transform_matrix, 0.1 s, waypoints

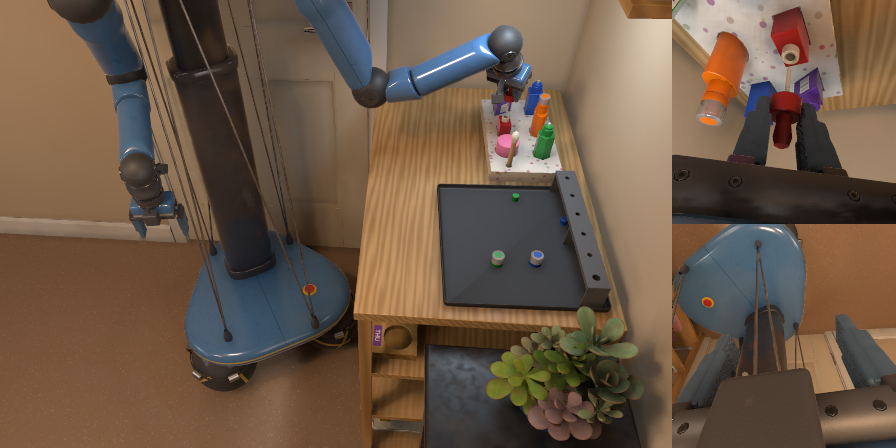R 148 -225 807, -14 2 -99, -35 -94 3, 94. L 242 699 977, -26 44 -86, -86 -50 1, 27. Base. Camera 1224 -178 1821, -65 25 -72, 40 92 -5
right matrix: 0.928 -0.347 -0.138 0.148 -0.348 -0.937 0.021 -0.225 -0.137 0.029 -0.990 0.807; gripper: 0.094
left matrix: 0.430 -0.864 -0.262 0.242 -0.747 -0.503 0.435 0.699 -0.508 0.009 -0.861 0.977; gripper: 0.027
base: 0.000 0.000 0.000

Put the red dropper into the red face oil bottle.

right matrix: 0.928 -0.347 -0.138 0.148 -0.348 -0.937 0.020 -0.225 -0.136 0.029 -0.990 0.807
left matrix: 0.428 -0.866 -0.259 0.243 -0.749 -0.500 0.435 0.699 -0.507 0.008 -0.862 0.973; gripper: 0.019
base: 0.000 0.000 -0.001
